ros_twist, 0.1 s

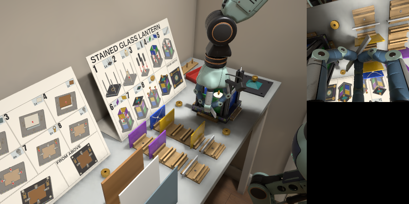R 316 131 909, 1 3 -100, 78 63 3, 2, tips 0 -11 133, 6 5 131, -6 5 132. Base. Camera 158 774 1396, 39 -71 -58, -89 -46 -3

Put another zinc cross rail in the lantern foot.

twist: {linear: {x: 0.040, y: -0.189, z: 0.105}, angular: {x: 0.03, y: -0.04, z: 1.05}}
gripper: {position: 0.000}
thumb: {thumb_x: 0.000, thumb_y: 0.000, thumb_z: 0.000}
index: {index_x: 0.000, index_y: 0.000, index_z: 0.000}
middle: {middle_x: 0.000, middle_y: 0.000, middle_z: 0.000}
cmd_vel: {linear: {x: 0.000, y: 0.000}, angular: {z: 0.00}}
